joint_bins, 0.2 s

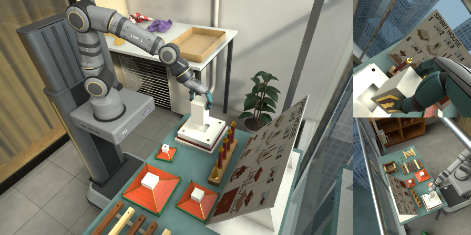R joints -27 -1 -13 119 -17 27 25, 475 98 185, 0 0 -100, 100 4 0, 48, tips 14 7 105, 18 67 105, 3 68 105. Torso joints 466. Camera 784 -498 708, -44 62 -66, 85 52 -8

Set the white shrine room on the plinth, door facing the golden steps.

127 135 130 133 116 117 144 105 128 128 128 128 128 128 128 128 128 128
